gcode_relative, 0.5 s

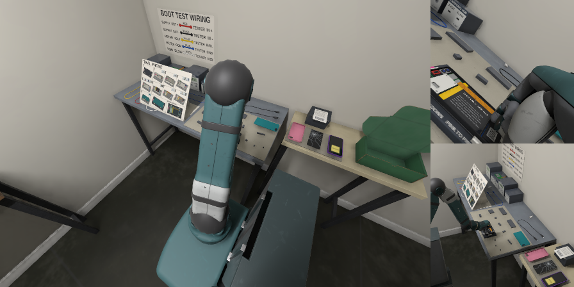R 207 -467 900, 16 -32 -94, 16 -93 34, 0, tips 21 44 81, 17 48 125, 6 43 74. Base. Head -59 50. Camera -21 107 1540, 33 -55 -77, -86 -51 0

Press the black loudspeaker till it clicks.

G91 G1 X-4.5 Y-0.1 Z-13.8 A-0.1 B0.1 C-0.3 S0.0
